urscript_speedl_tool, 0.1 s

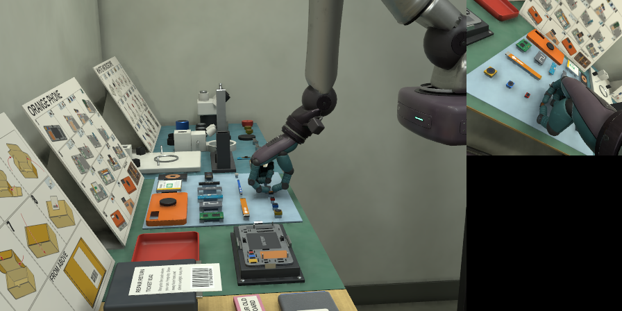R 72 395 1161, 0 100 0, -100 0 -6, 0, tips 18 34 106, 19 55 108, 6 43 72, -10 40 64, -21 39 58. Base. Camera 406, -1 25 97, 100 2 0

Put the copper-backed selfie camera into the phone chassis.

speedl(in_tool([0.002, -0.004, -0.010, 0.00, 0.00, 0.00]), a=5)
rq_move(255)
set_thumb([0.000, 0.000, 0.000])
set_index([0.000, 0.000, 0.000])
set_middle([0.000, 0.001, -0.017])
set_ring([0.000, 0.000, -0.013])
set_little([0.000, 0.000, 0.000])
set_base([0.000, 0.000, 0.00])
